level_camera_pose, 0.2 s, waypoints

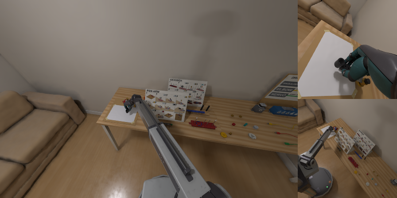R -215 792 687, -1 100 1, -87 -2 49, 15, tips 14 32 122, 23 62 123, 6 62 123, -8 29 64, -17 31 57. Base. Camera 872, 0 68 73, 100 0 0
R446698422499600501413498549015t500500500i500500500m500500500r500500500l500500500 B500500500

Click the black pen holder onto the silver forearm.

R446698422499600501413498549001t502517494i499492498m500491496r499500498l501500501
